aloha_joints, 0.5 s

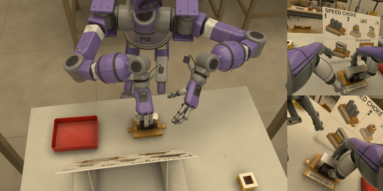R joints 121 16 -67 101 -127 97 -118, 562 46 91, 0 0 -100, 98 20 0, 35, tips 16 23 124, 23 72 125, 6 73 125, -10 40 65. L joints 122 71 -72 126 -109 54 -92, 538 146 128, 14 -66 -74, -98 -21 0, 96, tips 15 12 123, 23 -106 124, 6 -106 125, -10 -40 67. Torso joints 254. Base. Camera 1174 84 1056, -60 -5 -80, -8 100 0
[2.135, 1.239, -1.258, 2.202, -1.899, 0.943, -1.598, 1.00, 0.015, 0.012, 0.123, 0.023, -0.106, 0.124, 0.006, -0.106, 0.125, -0.010, -0.040, 0.067, 2.104, 0.274, -1.169, 1.758, -2.221, 1.698, -2.052, 0.37, 0.016, 0.023, 0.124, 0.023, 0.072, 0.125, 0.006, 0.073, 0.125, -0.010, 0.040, 0.065, 0.254, 0.000, 0.000, 0.000]

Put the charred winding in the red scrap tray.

[2.135, 1.239, -1.258, 2.202, -1.898, 0.943, -1.598, 1.00, 0.015, 0.012, 0.123, 0.023, -0.106, 0.124, 0.005, -0.106, 0.125, -0.010, -0.040, 0.067, 2.104, 0.278, -1.164, 1.754, -2.216, 1.689, -2.061, 0.23, 0.015, 0.029, 0.124, 0.023, 0.063, 0.125, 0.006, 0.066, 0.125, -0.010, 0.040, 0.066, 0.254, 0.000, 0.000, 0.000]
